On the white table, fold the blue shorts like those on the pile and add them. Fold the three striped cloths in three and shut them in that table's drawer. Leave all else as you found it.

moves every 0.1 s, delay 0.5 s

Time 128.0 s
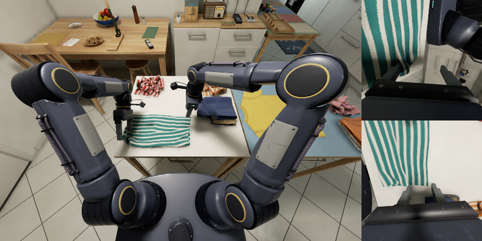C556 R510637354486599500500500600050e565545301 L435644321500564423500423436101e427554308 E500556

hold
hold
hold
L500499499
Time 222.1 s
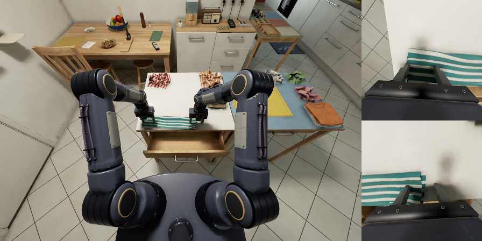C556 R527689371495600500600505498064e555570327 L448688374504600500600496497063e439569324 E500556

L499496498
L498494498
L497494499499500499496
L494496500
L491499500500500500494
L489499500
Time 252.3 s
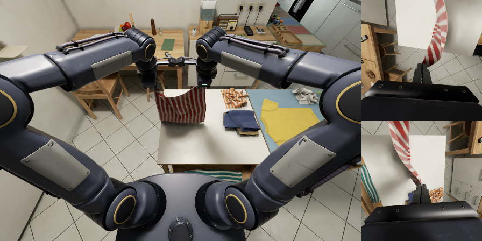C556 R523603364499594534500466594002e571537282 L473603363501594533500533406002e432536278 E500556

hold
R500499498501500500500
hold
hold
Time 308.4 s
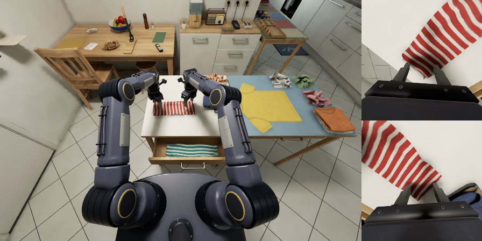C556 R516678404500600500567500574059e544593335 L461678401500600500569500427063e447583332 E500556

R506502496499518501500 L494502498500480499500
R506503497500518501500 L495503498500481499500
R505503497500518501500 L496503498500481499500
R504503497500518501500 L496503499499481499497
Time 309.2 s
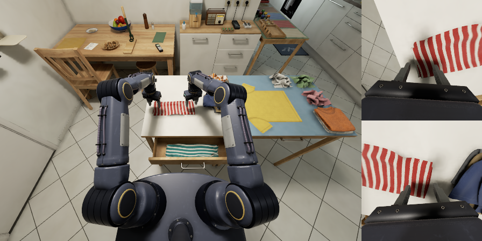C556 R521680402497600499594503533059e547589334 L456680400503600500596497474060e446583332 E500556

R500507499 L500507499
R501507499 L500508499
R501507499 L500507499
R500506499 L500506499
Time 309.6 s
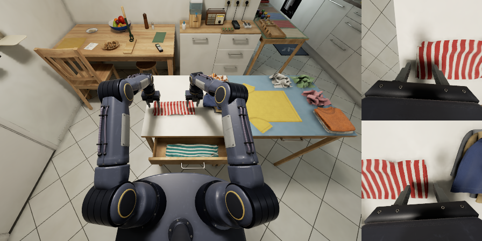C556 R522682402496600500600504508059e547589334 L455682400504600500600496500057e446584332 E500556

R500503499
hold
hold
hold
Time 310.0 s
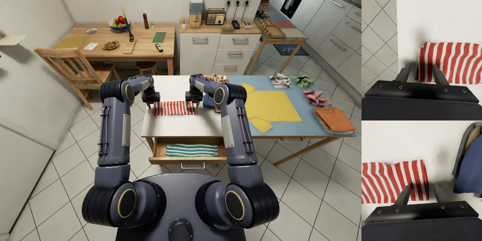C556 R522685402496600500600504504059e547591335 L455685400504600499600496504057e447586333 E500556

R500500499 L501500499
R500501499 L501501499
R500503498 L500502499
R500503499 L500503499
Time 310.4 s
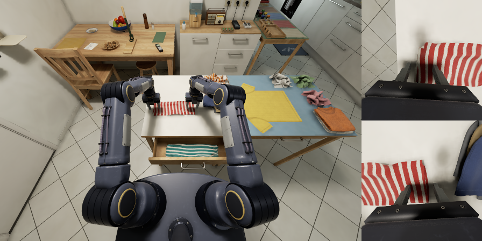C556 R522687402496600500600504505059e547592335 L455687400504600499600496504057e447587333 E500556

R500503499 L500503499
R500502499 L501503498
R500502498 L500502498
R500503498 L500502498
R500503499500500500493 L500503499500500500496
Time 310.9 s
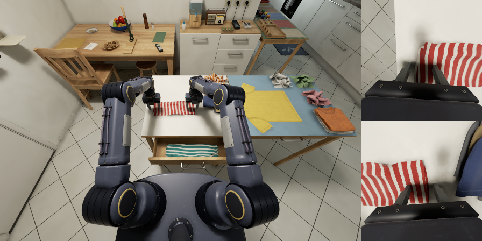C556 R522688402496600500600504505059e547592335 L455688400504600499600496504057e447587333 E500556

hold
hold
hold
hold
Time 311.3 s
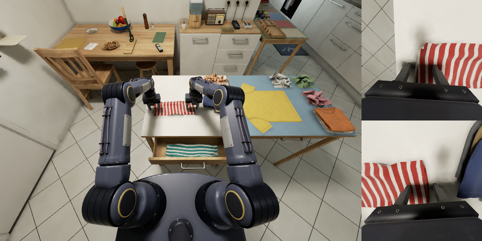C556 R522689402496600500600504505059e546593336 L455689400504600500600496504057e447588334 E500556

L501502498
R499503498500500500494 L501502498500500500494
R498503498 L503502499
R497502498500500501494 L502502499500500499494
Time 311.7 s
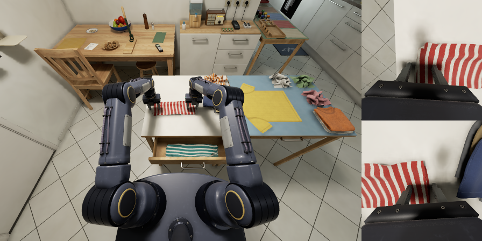C556 R522689402496600500600504504053e546594336 L455689400504600500600496504053e447588334 E500556

R497502498 L503502499
R498503498500500501495 L502502498500500500494
R496503498 L503502498500500500500
R496503498500500501493 L504502498500500499495
R494502498 L504502499
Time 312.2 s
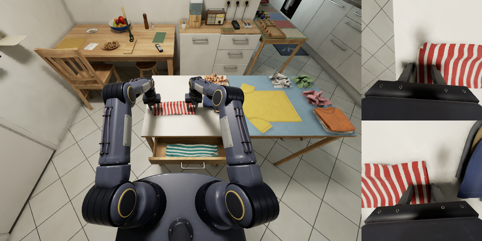C556 R521689402496600500600504504047e546594336 L456689400504600500600496504047e447588334 E500556

R496502498500500501494 L503502499500500499494
R495503498 L504502499
R497503498499500501495 L503502498500500499494
R496502498499500502500 L504502499
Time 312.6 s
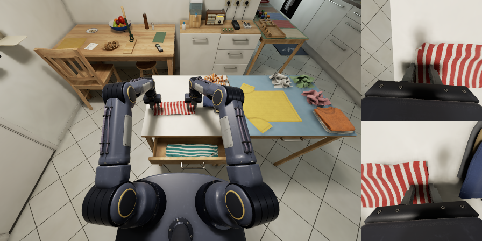C556 R521689402494600500600505504037e546594336 L457689400505600500600495504036e447588334 E500556

R496502498500500502494 L503502499500500498495
R495503498500500502500 L505502498
R496503498500500502493 L504502498500500498493
R496502497500500503493 L505502498500500497493
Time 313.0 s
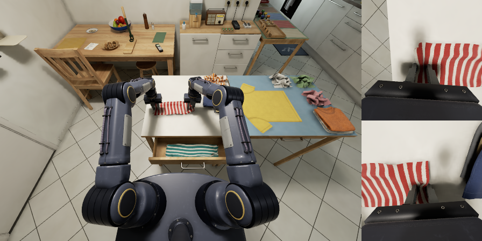C556 R519689402493600500600507504025e546594336 L458689401507600500600493504025e447588334 E500556

R496502497500500503494 L504502499500500497495
R495502498499500501494 L505502499500500498495
R496502498499500500495 L504502499
R497502498500500500495
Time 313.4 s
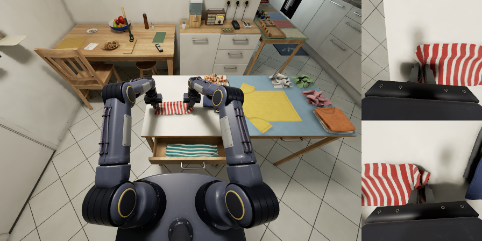C556 R517689402491600500599509504015e546594336 L459689401509600501600491504015e447588334 E500556

R499503498500500500495
L501502498500500500490
hold
hold
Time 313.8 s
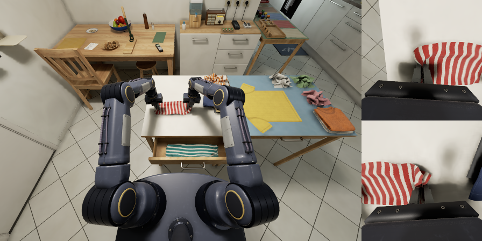C556 R516689402488599500599512504010e547594336 L461689401512599501599488504004e446589334 E500556

R500502498 L501501499
hold
R500501498
R500500498 L501499498
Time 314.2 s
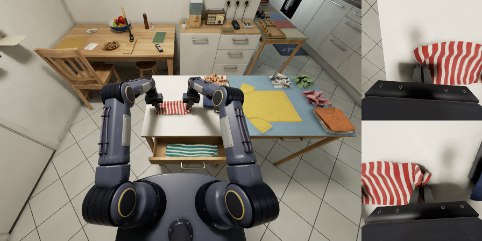C556 R515689402488599500599512504010e546595336 L461689401513599501599487504004e446589334 E500556

R500498497 L501497497
R500495496 L501495497
R501491494 L501490496
R502487494 L501487494
R504484493 L501484493500499501500
R504483493 L501483492
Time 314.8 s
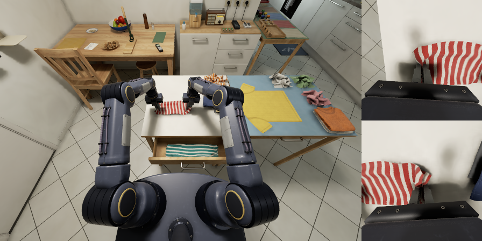C556 R516689402488599500599512504010e546595336 L462689400513599500599487504004e446588334 E500556

R504483492 L501483492
R503484492 L501485493499500500500
R503486493 L501486494
R503489495 L501489495
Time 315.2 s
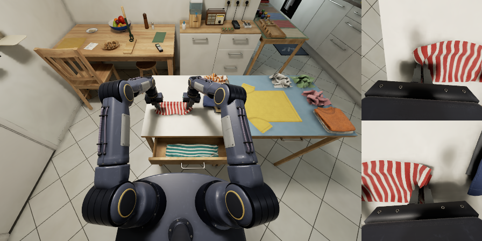C556 R516686400488599499599512504010e547591335 L462686399513599501599487504004e446585332 E500556

R502493497 L500493496
hold
hold
R501500499500500501500
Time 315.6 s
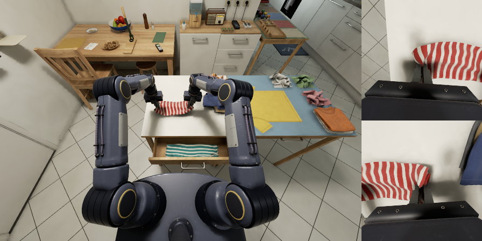C556 R517679397488599500599512504010e549584333 L462679396512599500599488505004e446579330 E500556

hold
hold
hold
hold
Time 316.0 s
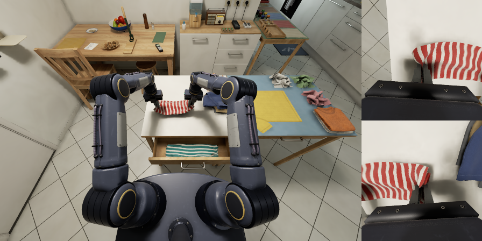C556 R518676396488599499599512504010e550581332 L462676395512599500599488505004e446576329 E500556

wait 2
R503497492 L503497493
R506495485 L506495486501501500500
R510492480 L509493480
R512492477 L510493477
R513492475500501499500 L511492475500501500500
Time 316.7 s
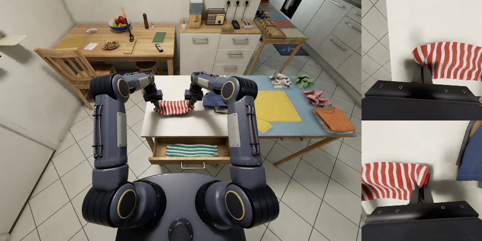C556 R518677396487599499599513504010e551581332 L462676395512599500599488505004e446576329 E500556

R513492473 L511492473
R513492472 L512492472
R514493471 L512493471500501500500
R513495471 L512495471
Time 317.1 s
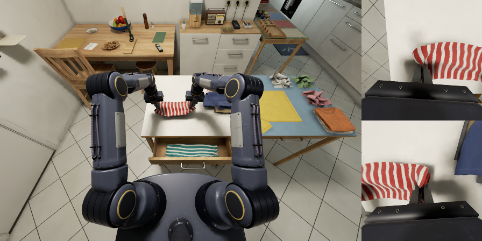C556 R520675392487599500599513504010e553576329 L464675391512599501599488504004e446572326 E500556

R512496472500501500500 L511497472
R513498471 L512498471
R513499470 L512499471
R513500468 L512500469
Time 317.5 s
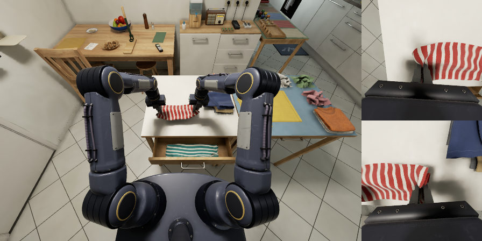C556 R526672381488599500599512503010e558566324 L469672380512599501599488503004e447563321 E500556

R513500467 L512500468500501500500
R514501466 L513501466
R514501466 L514501466
R513502465499501500500 L514502466
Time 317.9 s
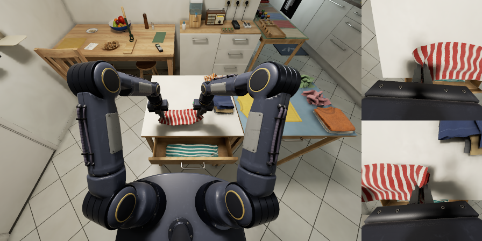C556 R531671370488599500599512502010e562559317 L474671369512599501599488502004e448557316 E500556

R513502466 L513502467
R512503468 L512503469
R511503470 L511503471500501500500
R510503474 L510503475
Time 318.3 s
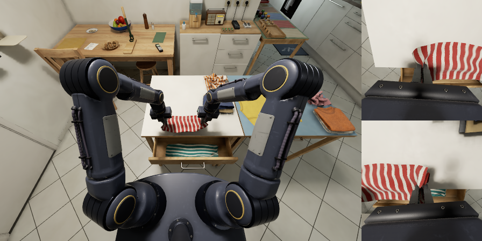C556 R536671357488599500599512502010e566553311 L479671356512599501599488501004e451552311 E500556

R510504477 L509504478
R508504481 L508504482
R507505485500501500500 L507505485
R505507489 L506507489
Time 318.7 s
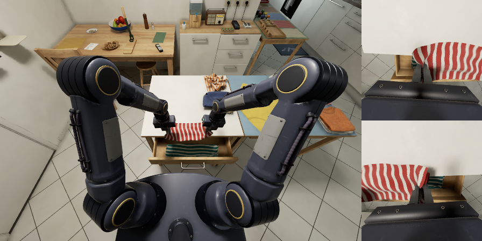C556 R542672344488599500599512501010e570549305 L485672343512599501599488501004e454548307 E500556

R504510492 L504510491
R504514493 L504514494
R504517494 L503517494
R503519495 L503520494
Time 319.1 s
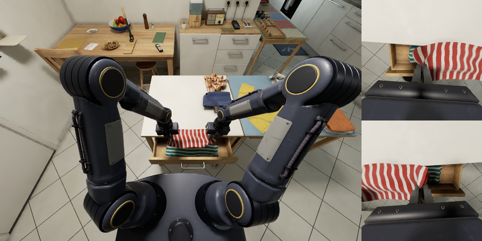C556 R546674334488599499599512501010e572547302 L489674334512599501599488501004e458547305 E500556

R502520496 L503520495
R502519496 L502519497
R501518498 L501517498
R500515500502500500500 L500515500501500500500
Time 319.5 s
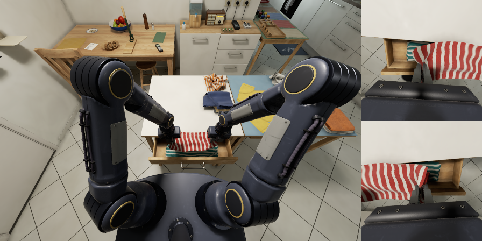C556 R548678331488599500599512500010e572549304 L491678331512599501599488500004e462549307 E500556

R500514501503500500500 L499514502503500500500
R500512503503500500500 L499513504503500500500
R500512504503500500500 L499512504503501500500
R500511506504500500500 L499512505503500500500
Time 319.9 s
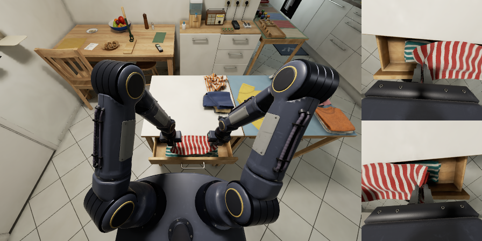C556 R549687329488599499599512500010e571554311 L492687329512599500599488500004e467554312 E500556

R499511506504499500500 L499511506504500500500
R499510505503499499500 L500511505504500500500
R500510504503500499500 L500510504503500500500
R500510503503500500500 L499510503503500500500
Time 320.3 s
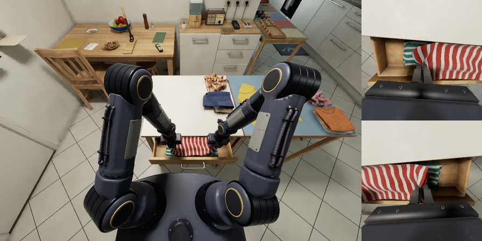C556 R549693330488599502599512501010e569558316 L492693330512599503599488500004e470559315 E500556

R499511502503500500500 L499510503503500500500
R500511502503500500500 L500511502503500500500
R500510502503500500500 L500510502502500500500
R500509502 L499509502503500500500
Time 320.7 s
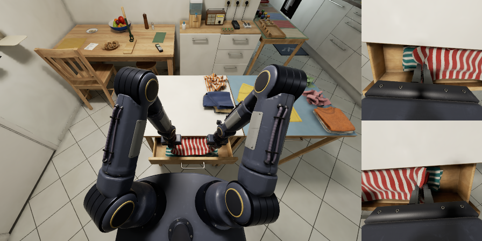C556 R549698333488599507599512502010e566563320 L492698333512599508599488499004e473563318 E500556

R499507501502500500500 L499507501
R499504500 L499504500
L500501500501500500500
hold
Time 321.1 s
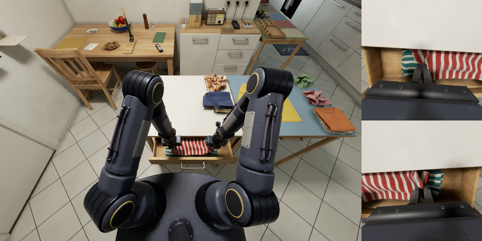C556 R549702334488599511599512502010e564567323 L492703334512599511599488499004e476567320 E500556

hold
hold
hold
hold
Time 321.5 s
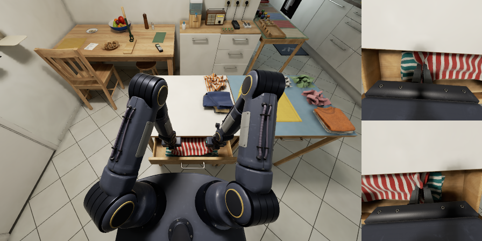C556 R549706335488598513599512502010e562570326 L492706335512598514599488499004e478570321 E500556

R500501499 L499501499
R500504499 L499504499499500500500
R500507499499500500500 L500507498
R500508499 L500508498499500500500
R500508499 L499508499499500500500
R499508499500500500500 L499508499
R499508499499500500500 L499508499499500500500
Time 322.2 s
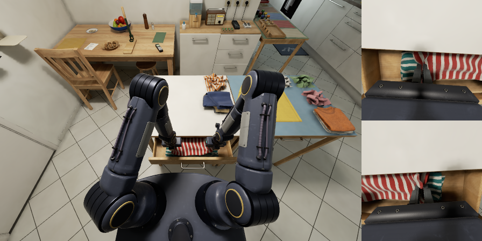C556 R549706335488598513599512502010e562570326 L492706335512598514599488498004e479570321 E500556

R500507499 L499507499499500500500
R500506499499500500500 L499507499499500500500
R500505499 L500505499499500500500
R499503499 L500503499
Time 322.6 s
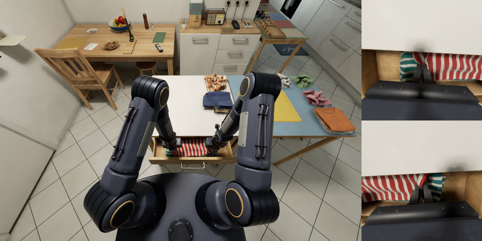C556 R549709335488598512599512502010e562573328 L492709334512598513599488499004e479574323 E500556

hold
hold
hold
R502500499500500499518 L497500499500500501519
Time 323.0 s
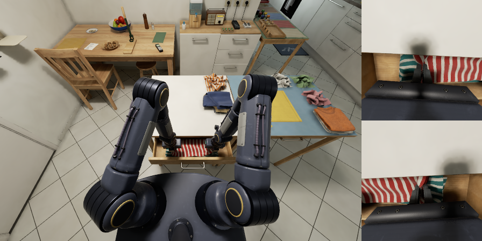C556 R549712335488599511599512502010e562577329 L492713334512599511599488499004e479577325 E500556

R504500499500500498527 L495500499500500502528
R506500500500500498500 L494500499500500502500
R506499499500500498536 L493500499500500502535
R505499499500500498500 L493500499
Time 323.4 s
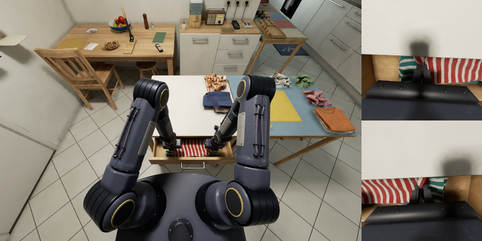C556 R549713335488599511599512502010e562577330 L492713334512599510599488499004e479578325 E500556

R504500499500500498515 L494500499500500501516
R505500499 L494499500500500502500
R505500499500500499509 L494499500500500502510
R506499499500500499500 L494499499
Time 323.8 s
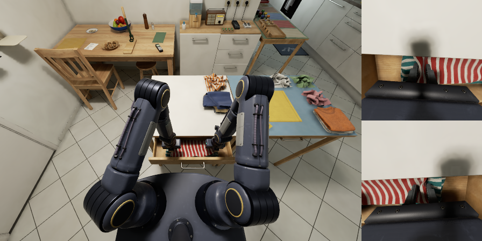C556 R551714335490599511599510502032e561577330 L490714334510599510600490499027e479578325 E500556

R505499500500500498500 L494500499500500501500
R505499500 L494500499500500502500
R504499499500500499500 L495500499
R503499499500500499500 L496499499
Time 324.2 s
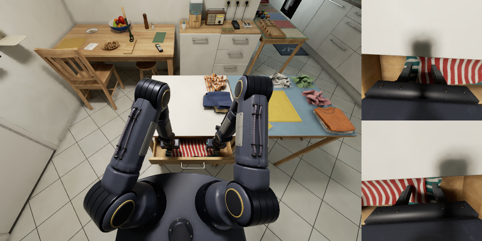C556 R553714335492599511600508502061e560577330 L488714334508599510600493499057e480577325 E500556

R501499499
hold
hold
R500494498 L500494499500500501500
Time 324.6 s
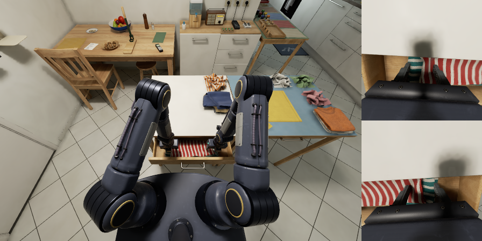C556 R555714335494599510600506502064e560577330 L486714334505599510600495499060e480577324 E500556

R499487498 L500487498
R499481497499500499500 L501481497499499501500
R499479497 L500479497
R498477497499501499500 L500477498
R498478498499501499500 L500477498499500500500
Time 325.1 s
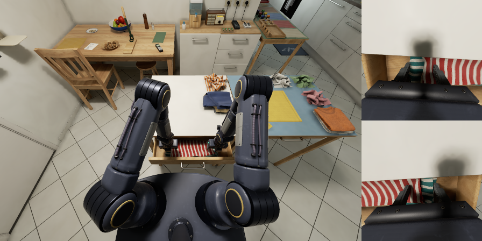C556 R556714335495599510600505502064e560577330 L485714334505599510600495499060e480577324 E500556

R499480497 L500480498498500501500
R499483498498500500500 L500484498
R500490498 L500490498
R500496499
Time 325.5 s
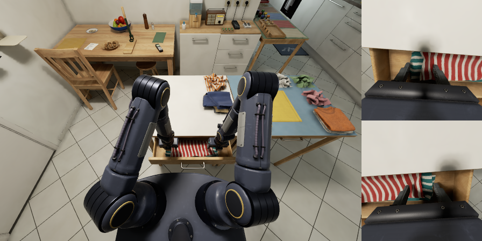C556 R556707334496599509600504502064e560571326 L485707334504600509600496500060e480571321 E500556

hold
hold
hold
hold
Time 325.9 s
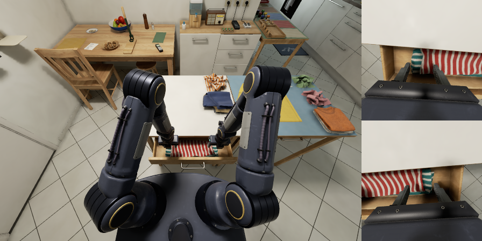C556 R555699333496600508600504501064e561563321 L485699333503600507600497500060e478564317 E500556

R499500499 L499500500
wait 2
R499499500
hold
R499498499 L500498499
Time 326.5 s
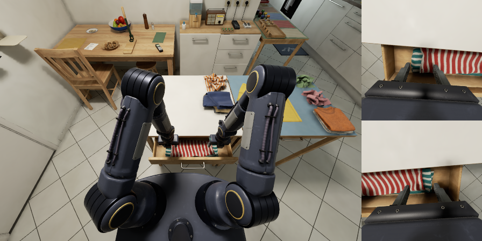C556 R555698333496600507600504501064e561562320 L485698333503600507600497500060e477563316 E500556

R499490499499498499500 L500490499499502500500
R498480500498495499500 L501480499497505500500
R496471500497493499500 L501472500497506501500
R496467501497493499500 L502468501497507501500
R496468501497493498500e510479477 L502468501497507501500
R495471502497493498496e509483479 L501470502497507501496
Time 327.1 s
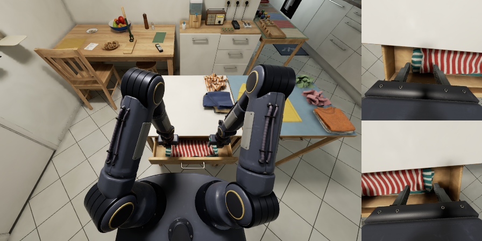C556 R555698333496600507600504501064e561562320 L485698333503600507600497500060e477563316 E500556

R493475506498491499500 L501475505498509500500
R490476510500487500492 L502478509500513500493
R486478515501485500500 L501480514501515500500
R484480518501485500496 L502481519502515500497
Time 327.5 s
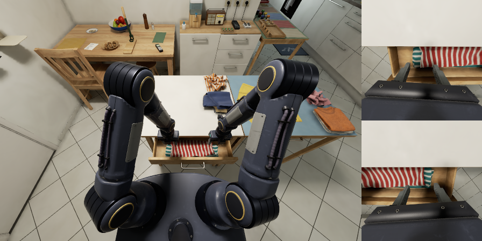C556 R554687334497600503599502510064e563554313 L486687334502600502600498491060e472555311 E500556

R482481523501485500500 L501483524501515500500
R480481527502485501496 L501483527501515500496
R478482530502485501500 L501484530501515500500
R478483531501485500496 L501485531502515499497
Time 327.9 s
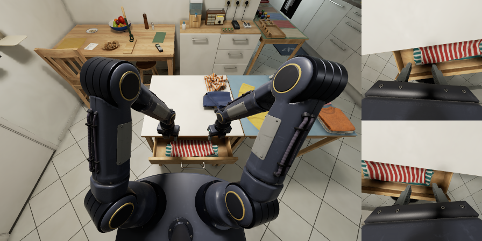C556 R551676337499600501597501525056e567548305 L487677336502600500597498476053e465549306 E500556

R479486531501485500500 L501487531502515499500
R480488531502485500496 L501489531502515500497
R482491530502485501500 L501491530501515500500
R483493529502485501500 L501493529501515500500
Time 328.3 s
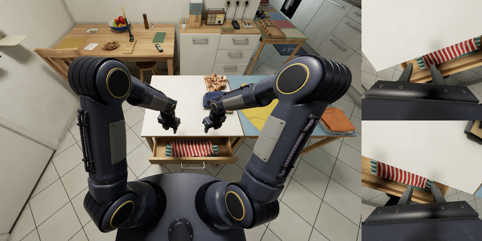C556 R543668347498600502589501545048e567547304 L487669347502600501590499456046e460548306 E500556

R486496528501484501500 L501495528501515499500
R487497527501483501500 L501496527501515499500
R488498528501482502500 L500497528501515500500
R488498529501482502497 L500497528501515500497
